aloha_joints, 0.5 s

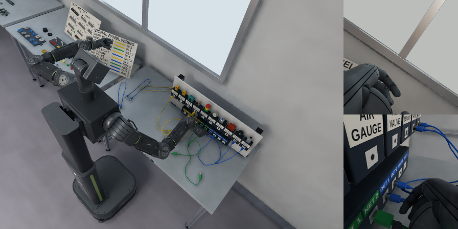R joints 28 28 -21 70 -9 -66 119, 632 -410 66, 59 5 -81, 2 -100 -5, 6, tips 14 26 90, 15 53 91, 5 36 62, -8 34 55, -18 33 50. L joints -47 73 49 114 100 -19 60, 505 401 389, 55 -79 -26, -82 -57 0, 14, tips 14 -21 90, 14 -58 91, 5 -37 62, -9 -33 56, -18 -33 50. Torso joints 800. Base. Camera -280 -700 1390, 51 33 -79, 66 -74 13
[-0.814, 1.276, 0.862, 1.982, 1.744, -0.333, 1.053, 0.17, 0.014, -0.021, 0.090, 0.014, -0.058, 0.091, 0.005, -0.037, 0.062, -0.009, -0.033, 0.056, -0.018, -0.033, 0.050, 0.490, 0.496, -0.375, 1.222, -0.150, -1.159, 2.083, 0.07, 0.014, 0.026, 0.090, 0.015, 0.053, 0.091, 0.005, 0.036, 0.062, -0.008, 0.034, 0.055, -0.018, 0.033, 0.050, 0.800, 0.000, 0.000, 0.000]

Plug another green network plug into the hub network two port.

[-0.813, 1.277, 0.861, 1.982, 1.745, -0.332, 1.052, 0.17, 0.014, -0.021, 0.091, 0.014, -0.058, 0.091, 0.005, -0.037, 0.063, -0.009, -0.033, 0.056, -0.018, -0.033, 0.050, 0.500, 0.477, -0.383, 1.169, -0.169, -1.122, 2.099, 0.11, 0.014, 0.025, 0.091, 0.014, 0.055, 0.092, 0.005, 0.036, 0.063, -0.008, 0.034, 0.055, -0.018, 0.033, 0.050, 0.800, 0.000, 0.000, 0.000]
